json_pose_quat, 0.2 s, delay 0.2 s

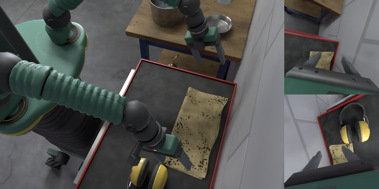R 687 -174 1133, 43 -1 -90, -90 2 -43, 80. L 697 249 1134, 43 -1 -90, 90 -1 43, 80. Base. Camera 722 -391 1884, -25 46 -85, 93 37 -7
{"right": {"position": [0.687, -0.174, 1.133], "rotation": [0.152, -0.683, 0.697, -0.157], "gripper": 0.080}, "left": {"position": [0.697, 0.249, 1.134], "rotation": [0.159, 0.696, 0.684, 0.152], "gripper": 0.080}, "base": [0.000, 0.000, 0.000]}

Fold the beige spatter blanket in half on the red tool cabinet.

{"done": true}
